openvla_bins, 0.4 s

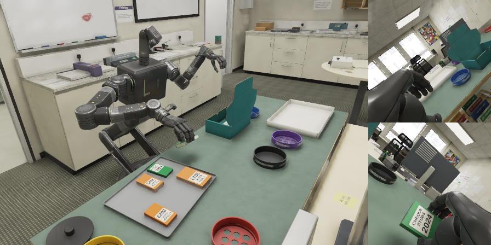R 12 78 1118, 42 91 1, 60 -27 -75, 50, tips 15 15 124, 21 80 125, 4 80 125, -12 80 122, -27 77 109. L 257 -393 1831, 32 94 -9, -40 23 89, 45, tips 15 -17 124, 21 -77 125, 4 -77 125, -12 -78 122, -28 -80 109. Base. Camera 654, -3 -90 -43

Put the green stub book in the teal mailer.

171 94 180 140 125 120 92 127 127 129 128 129 129 128 128 128 128 128 128 128 128 128 128 128 128 128 128 128 119 128 128 128 128 128 128 128 128 128 128 128 128 128 128 128 128 128 128
